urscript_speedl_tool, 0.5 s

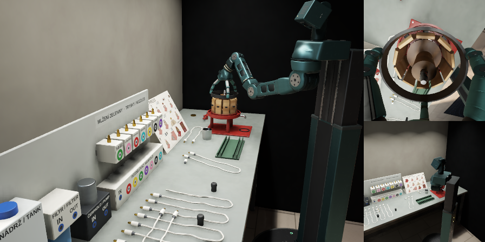R 274 393 1910, -1 100 0, 90 1 -45, 148, tips 0 -93 146, 79 46 147, -80 46 147. Base. Camera 637, 0 29 96, 100 1 0

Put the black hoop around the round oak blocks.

speedl(in_tool([-0.001, 0.001, 0.072, 0.00, 0.00, -0.03]), a=5)
rq_move(0)
set_thumb([0.000, 0.000, 0.000])
set_index([0.002, 0.000, 0.000])
set_middle([0.000, 0.000, 0.000])
set_base([0.000, 0.000, 0.000])
